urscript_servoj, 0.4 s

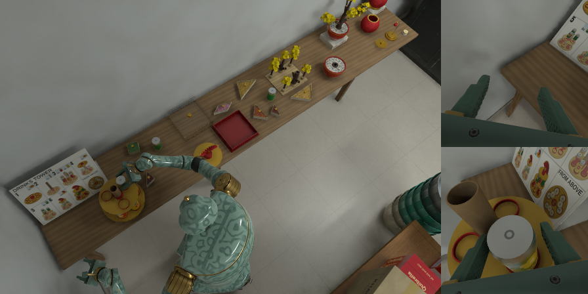R joints 52 23 -34 91 -141 72 -37, 636 -77 185, 51 65 -57, 78 -62 -1, 70. L joints 19 51 -9 123 42 -82 -113, 555 384 191, 83 16 -54, 18 -98 0, 68. Torso joints 285. Base. Camera -55 254 1942, 15 -39 -91, -90 -43 4
servoj([0.9083, 0.4046, -0.5874, 1.5895, -2.4649, 1.2605, -0.6533]) # right
rq_move(92) # right
servoj([0.3347, 0.8888, -0.1622, 2.1490, 0.7368, -1.4260, -1.9780]) # left
rq_move(98) # left
set_torso([0.285])
set_base([0.000, 0.000, 0.0000])

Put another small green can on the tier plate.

servoj([0.9431, 0.4502, -0.5850, 1.6524, -2.4617, 1.3263, -0.6153]) # right
